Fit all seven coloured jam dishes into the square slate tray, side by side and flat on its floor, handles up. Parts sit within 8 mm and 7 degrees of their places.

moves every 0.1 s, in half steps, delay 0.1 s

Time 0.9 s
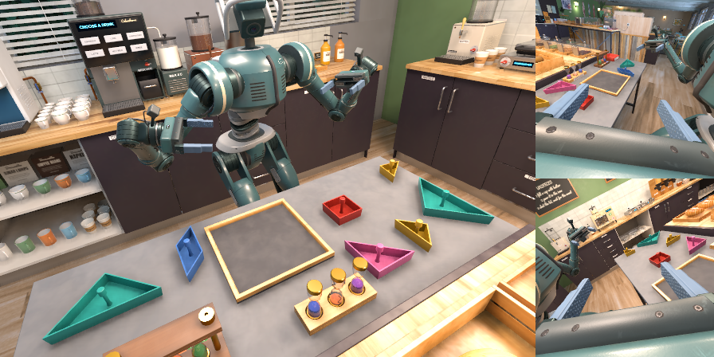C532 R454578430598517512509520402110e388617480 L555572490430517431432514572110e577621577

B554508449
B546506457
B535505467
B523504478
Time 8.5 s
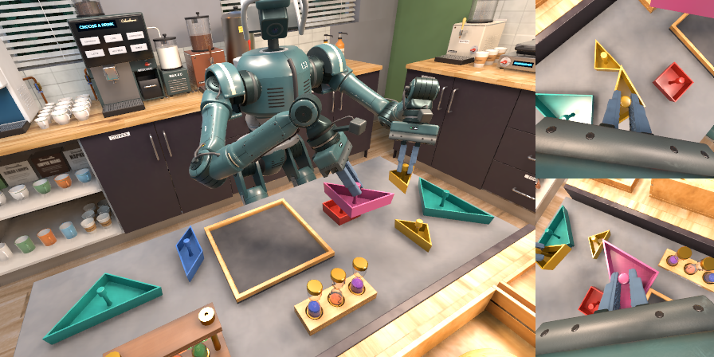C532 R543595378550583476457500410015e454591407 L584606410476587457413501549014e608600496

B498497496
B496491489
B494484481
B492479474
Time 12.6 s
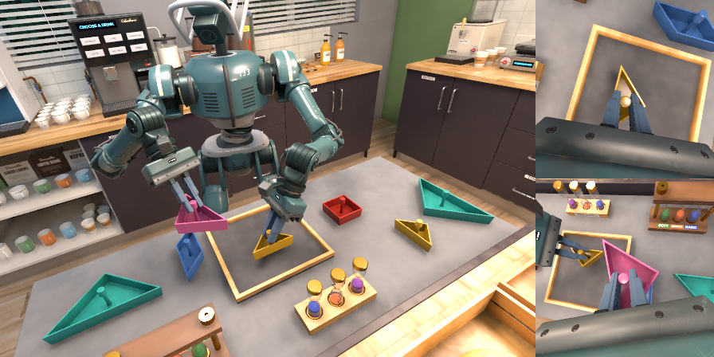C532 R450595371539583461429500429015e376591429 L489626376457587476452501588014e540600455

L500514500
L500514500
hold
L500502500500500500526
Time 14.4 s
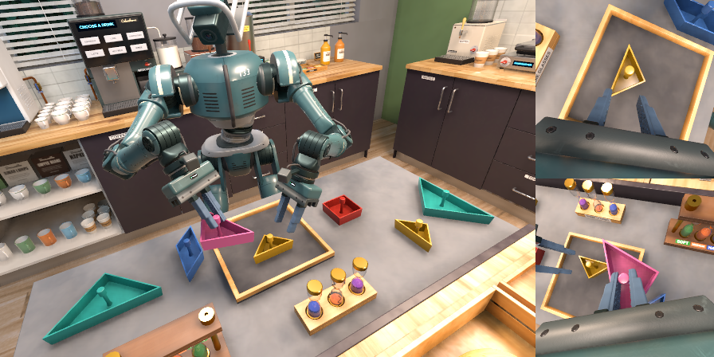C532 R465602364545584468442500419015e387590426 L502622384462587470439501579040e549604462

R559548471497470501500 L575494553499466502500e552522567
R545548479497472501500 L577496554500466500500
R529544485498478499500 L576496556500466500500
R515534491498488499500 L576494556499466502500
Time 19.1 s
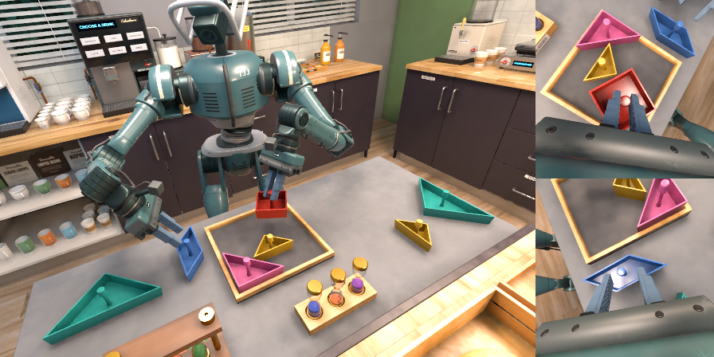C532 R433620377552585510520500402040e369594434 L489610397464586464430500571014e551606465

R498510503 L426498433499528502500e432470447
L438504434499526502500e435470453
L455520447500520500500
L473534464499514502500
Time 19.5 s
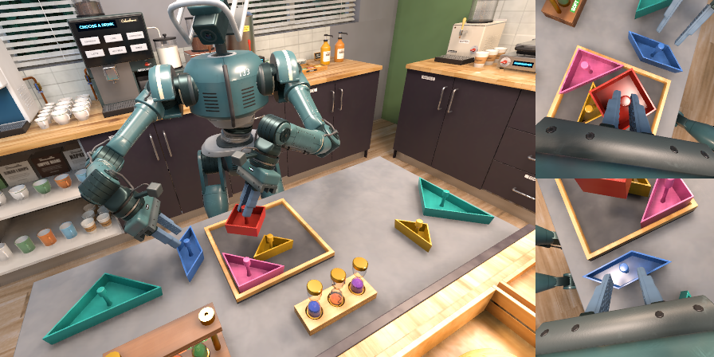C532 R432622377552585511521500402040e368595435 L474611383457586473446500584014e537599453

L489534481499508502500
L497526493
L501514498
hold
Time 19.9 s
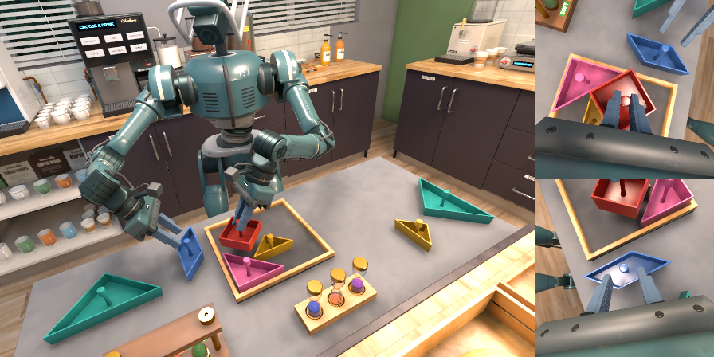C532 R432622377552585511521500402040e368595435 L471617379456586475451500587014e533598452

hold
L500500500
hold
R506508502502500501500 L500506500499502502500
R511518505 L501512498
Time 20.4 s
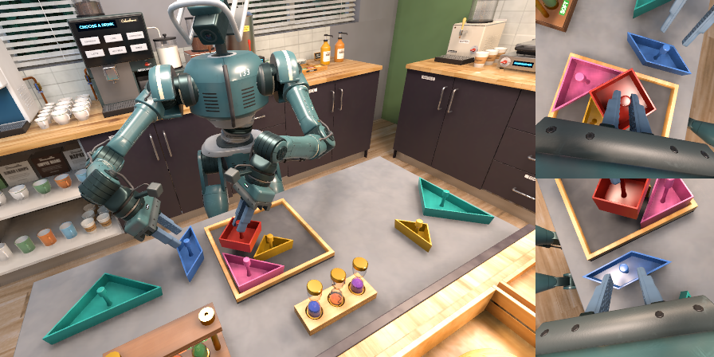C532 R433622377552585511521500402040e368595435 L471618379455586475451500587014e533599452

R513522506 L502522497
R511522505 L502530497
R511520505 L501534498
R511516502500500500490 L501532498
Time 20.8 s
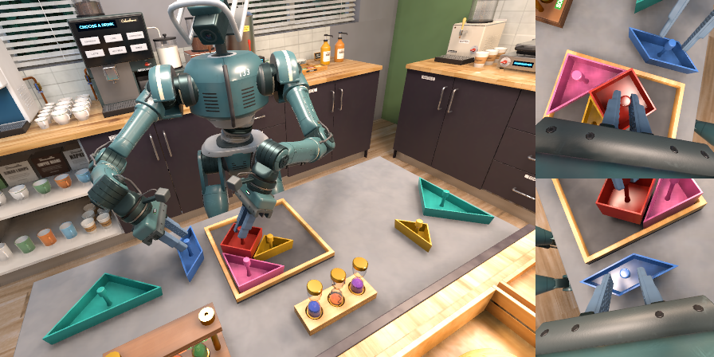C532 R435627378552585512521501402040e369597435 L471623378455585475451500587014e533601453

R509512501 L500524500
R506512502500500500464 L500516500
R503508502
R502504501 L500502500500500500525
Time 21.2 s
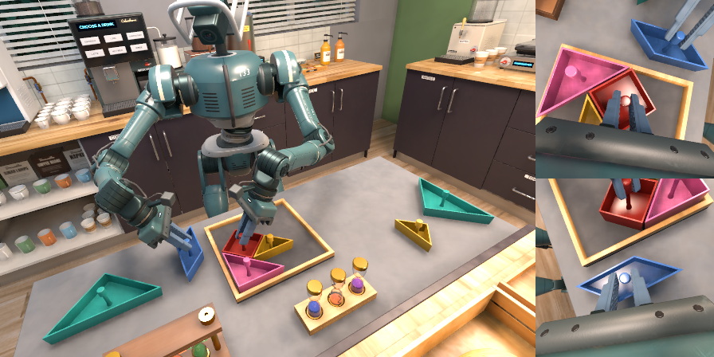C532 R437629379551585512521501402017e370598436 L471628378455585474451500587015e533603454

hold
R502500501
hold
R500500500
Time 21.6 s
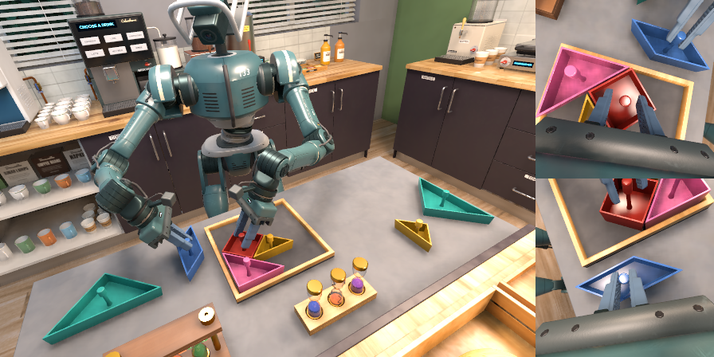C532 R437629379551585512521501402015e370598436 L471628378455585475451500587040e533603454

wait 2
R501484498 L504484500
R503464499500502500500 L512466503
R509442497500512500500 L534456510500498500500
R518428495500522500500 L558456516500494500500e539498513
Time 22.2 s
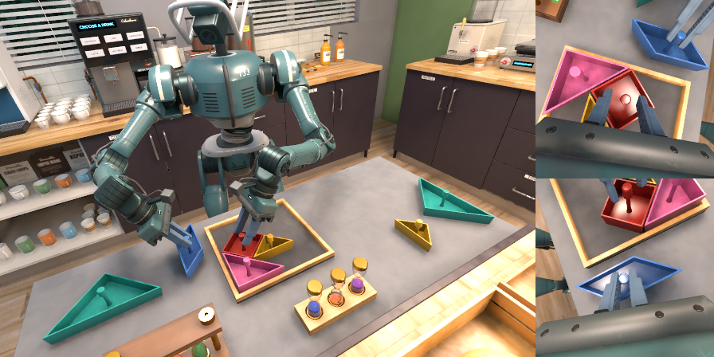C532 R438626379551585512520501402015e370597435 L473625378455585474451500587040e534601454

R529436492500528500500 L582466520500492500500e551506524
R539452492500534500500 L598480525500490500500
R549468491500536500500 L604490527500490500500
R554480490500536500500 L605494525500490500500
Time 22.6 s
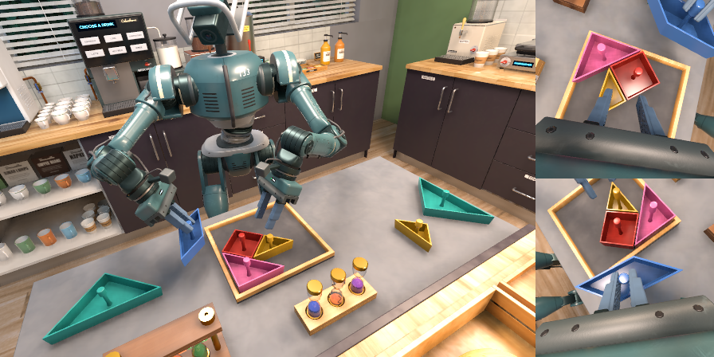C532 R443613377552585500499501400015e371594433 L490617383456585471446501584040e546602459

R557490489498536499500e534510491 L604498527502488501500
R560494489498534499500 L606498528502488501500
R559496490501534498500 L607498526500490500500e551502550
R557496489501536498500 L605500525501490498500
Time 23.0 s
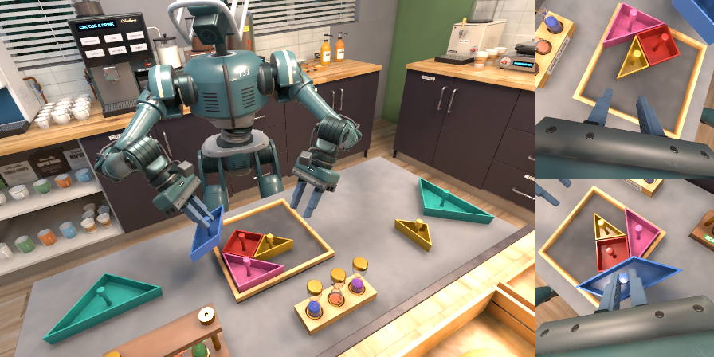C532 R456610375550585485472500404015e378595430 L513616389458585468439500579040e560602470

R557496489498536499500 L604500527501488498500
R557496489500536500500 L604500527500488500500
R558496492500536500500 L604502527500490500500
R556496491500536500500 L604502527500490500500e533490548
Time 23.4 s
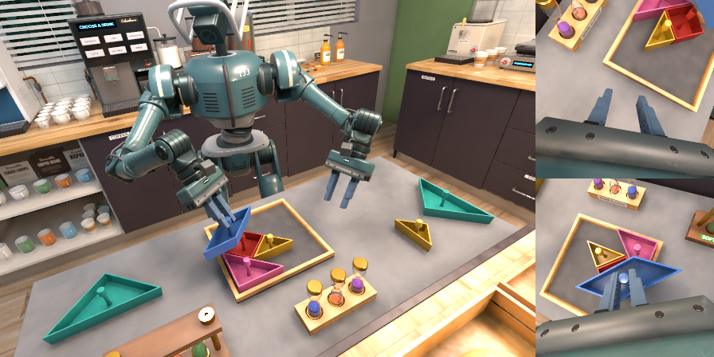C532 R469609372544585472446500416015e388595427 L537616395462585464432500573040e571601481

R556496491500536500500 L604500527500488500500
R556498491500536500500 L607502526500488500500
R557496489498536499500 L607502526500488500500
R554496490498536499500 L606504528500488500500
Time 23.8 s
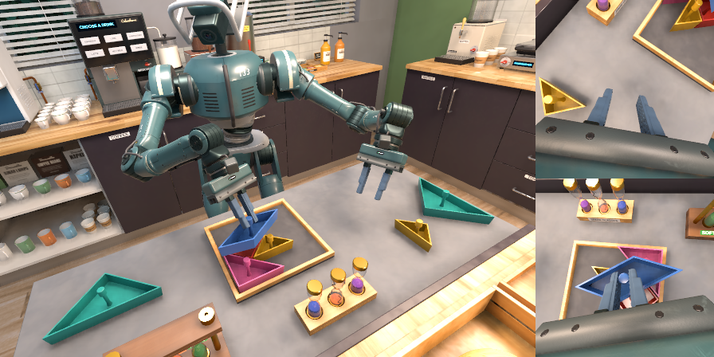C532 R481608370534585460425499434015e402593425 L561616401465585461426500567040e578598492

R554498490500536500500 L604504527500490500500
R556500491500534500500 L604504527500490500500e515484521
R555506493500534500500e565460499 L604506527501488498500e512486515
R549516494500534500500e558452499 L604508527501488498500e511482509
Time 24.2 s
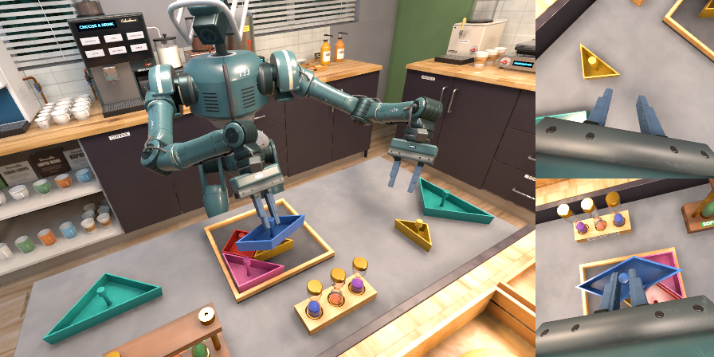C532 R494608368522585452410499457015e418588425 L584617407468585458421500561040e583594499

R537526495501532498500e551466506 L604506527500488500500e509480504
R525536497501526498500e540482509 L602510526500488500500
R513534499500516500500e523490505 L591512521500490500500
R506526499500506500500e508498503 L576514516501492498500
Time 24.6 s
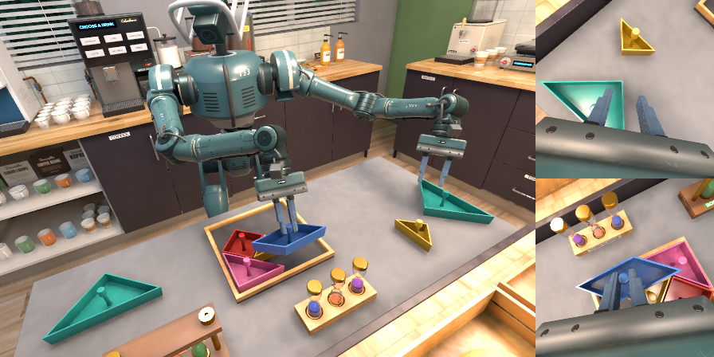C532 R502613367510585447402499480015e429581426 L608619413472585455415500553040e585590499

R500514500e502504501 L549514508
Re498502499 L528514501
L511510498
hold
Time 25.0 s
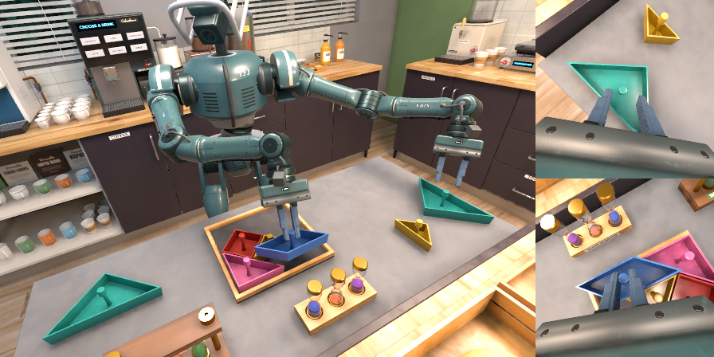C532 R503617366508584447401499483015e430581427 L620622415474585455414500550040e585587495

hold
hold
R499504502497502501500 L498508496
R499512502497504501500e498496499 L494518491
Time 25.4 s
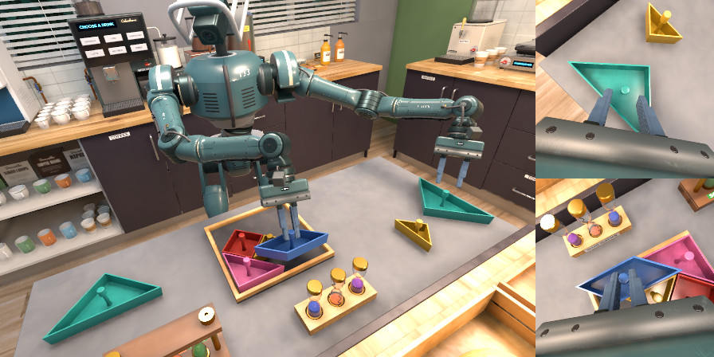C532 R503617366508584447401499483015e430581427 L620622415474585455414500550040e584587495

R496522502e495496497 L493522488497500501500
R494528501e495502497 L493520488
R497532501e496514502 L494518491
R498530499e500514504 L495516492500500500490
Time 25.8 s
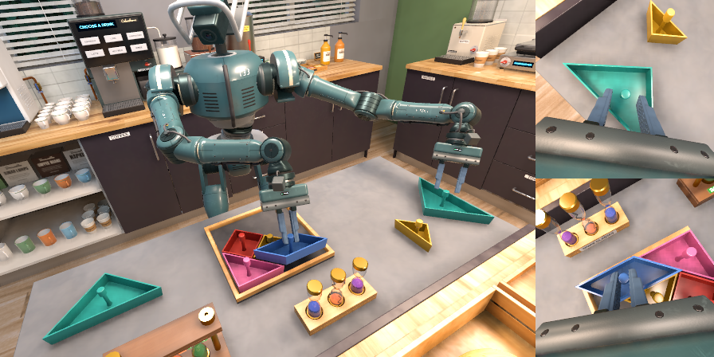C532 R502621367507584446401498485015e429581426 L619627413474585454414501550040e583588494

R500524500 L495514492
R499516502 L496510495500500500460
R499508502 L498506496
R500502500500500500525 L499504497
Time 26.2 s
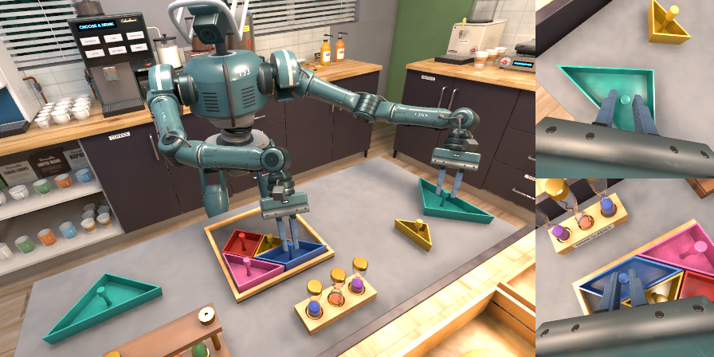C532 R502627367507584446401498485015e429583427 L618630411474585454414501550022e583589493

hold
L500500500
hold
hold
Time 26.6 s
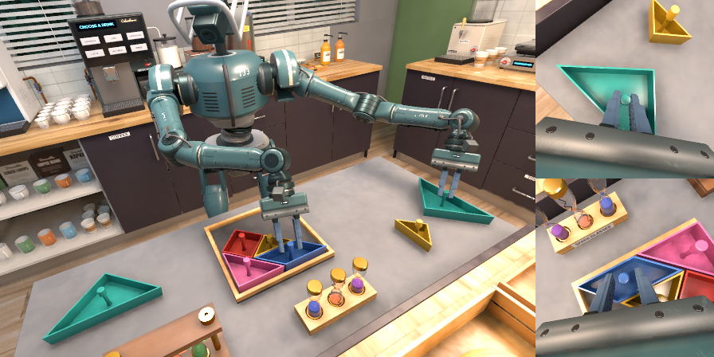C532 R502627367507584446401498485038e429583427 L618630411474585454414501550015e582589492

R500500500
hold
R500498500 L498498499
R500484500 L494486498
R494464501 L487468499500498500500
R481442504500504500500 L463450498500490500500
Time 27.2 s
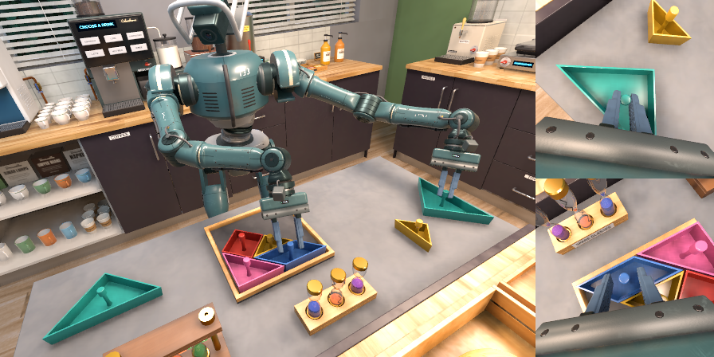C532 R502626367507584446401498485040e429583427 L617629411474585454414501550015e583589493

R467432507500506500500 L438440496500480500500
R445442512500508500500 L421444494500474500500
R422462514502512501500 L412450493500470500500e504512541
R404484512502514501500 L406458491500468500500
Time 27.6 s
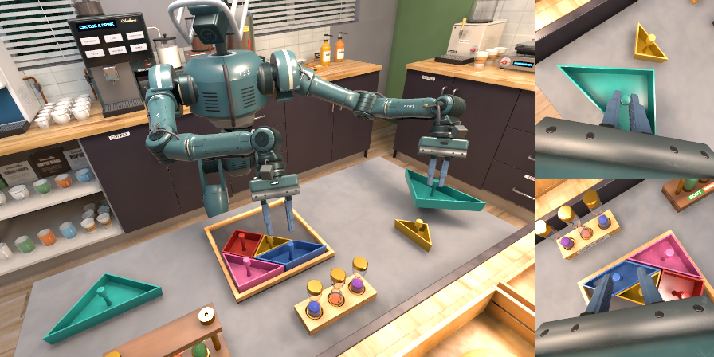C532 R495613369505583445401499489040e421579423 L605618410481585451407501538015e585590502

R394500510500514500500 L403466492499468502500
R390510505500514500500 L403472492499468502500
R390512500502514501500 L403476492500466500500
R391514496502514501500 L400480493500466500500
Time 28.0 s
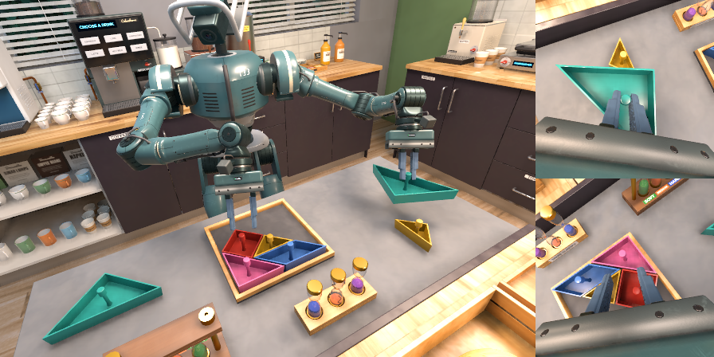C532 R472611370500583445400499499040e401581421 L584610408493585448401501514015e585593506

R392512490500514500500 L400484493499468502500e477526454
R391512484500516500500 L402488494499468502500e469530442
R392512483502516501500 L402492494499466502500
R394512479502514501500 L399494494499466502500e463512428
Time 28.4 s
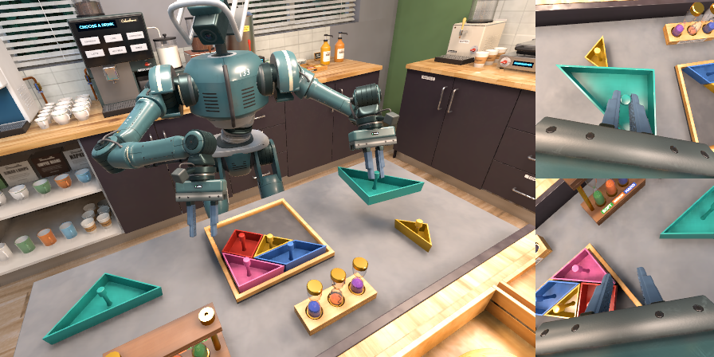C532 R448614368493583445401499511040e382583424 L561606407506585448401501489015e580598497

R396512473500514500500 L399496494502468501500e468492424
R397510467500514500500 L401498495502468501500e470476421
R397510464500514500500 L399500494499466502500e464470420
R400512459500514500500 L399502494499466502500e454468416
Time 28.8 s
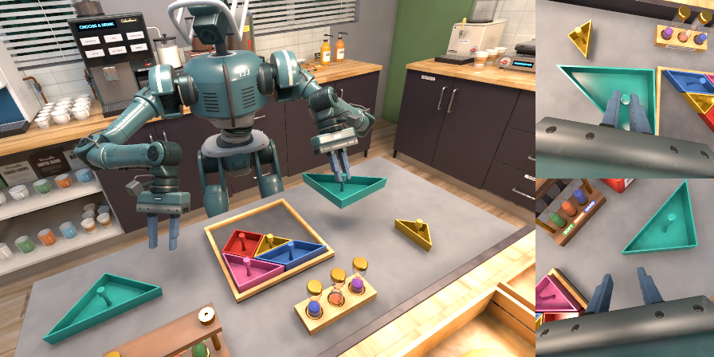C532 R424616363488584447402499521040e367583430 L539606405519585451407501464015e573597480

R405512455499514502500 L400504497500468500500e444466416
R418514454499512502500 L400508497500468500500e442448417
R433514457500510500500 L398508496499468502500e440428420
R456514469500506500500 L401510495499466502500e429426426
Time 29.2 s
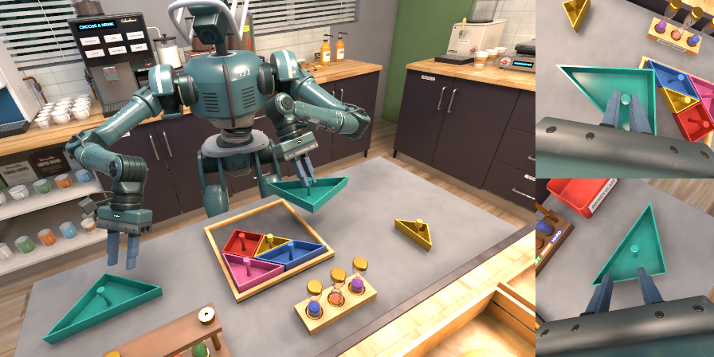C532 R404619353482584448405499531040e360582434 L516607404531585457419501442015e561588461

R478512483 L402514496501466503500e416436434
R491508492 L401518498501468503500e409450446
L403522499499470502500e402458456
L415526500500472500500e406470468
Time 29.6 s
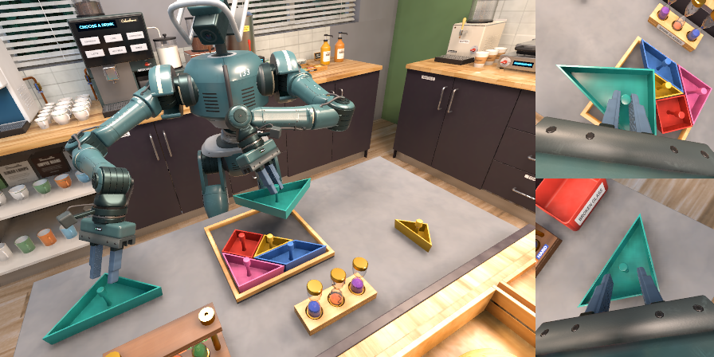C532 R397621348481584449406499534040e359582435 L494610404540585467436500423015e542574446

L432528499500478500500e427480481
L458526499499488502500e456488491
L479522499e479492496
Le494494498
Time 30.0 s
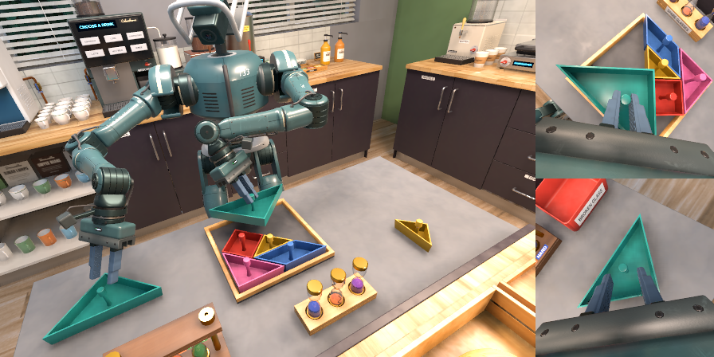C532 R397622348481584449406499534040e359582435 L479616403546585474450500413015e526569441

hold
L500500500
hold
hold
R499508494 L498504503
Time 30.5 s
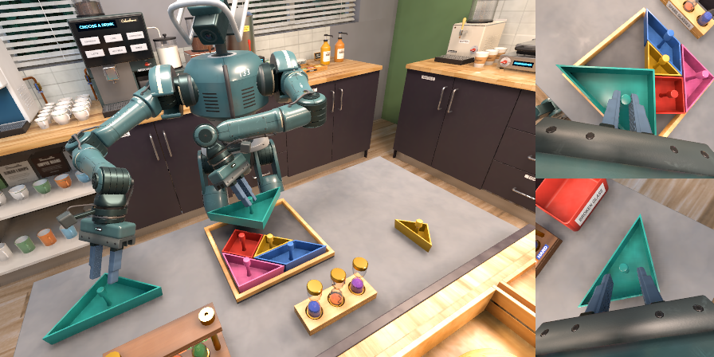C532 R397621348481584449406499533040e359582435 L478618403545585474450500413015e525568441

R496518488500502500500 L498512503e494496498
R497522486 L497522501e492484497
R497520486498502499500 L499528497500498500500e494486498
R496516488 L499530497e489490498
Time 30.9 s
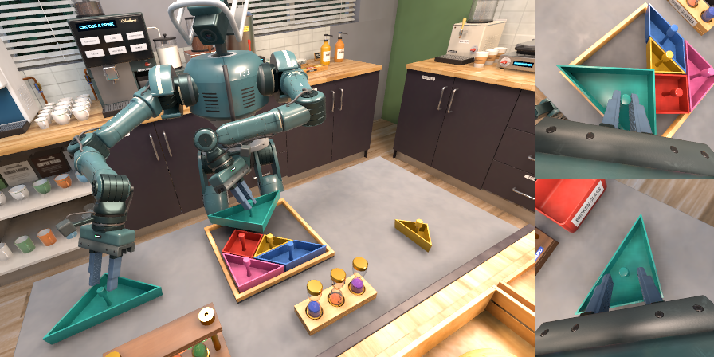C532 R396625346480584449406499534040e361583434 L478622403545585474450500413015e524567441

R497514491500500500490 L498530499e489488498
R497514493 L500524500e496496500
R497512493500500500464 L502516501e500504500
R498506496 Le500504500
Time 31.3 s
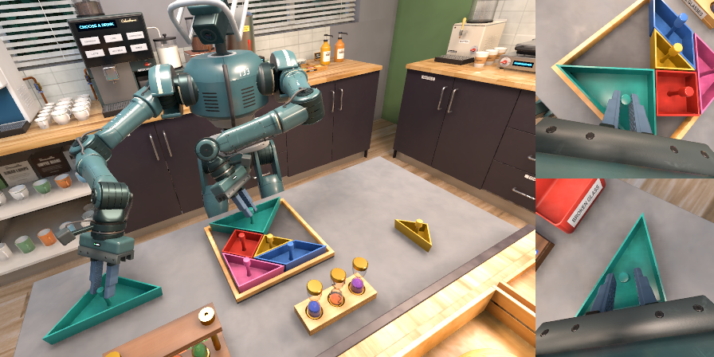C532 R396628344480584449406499535026e362584434 L478628403545585475451500413015e523565440

R499504497 L500502500500500500525
hold
R500500500
hold
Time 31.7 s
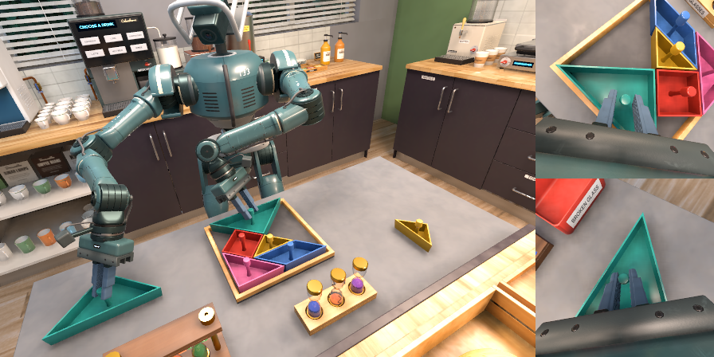C532 R396629343480584449406499535015e363584433 L478629403545585474451500413031e523566440

hold
hold
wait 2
R502484501 L505488496
R506466506500498500500 L515476491498502499500
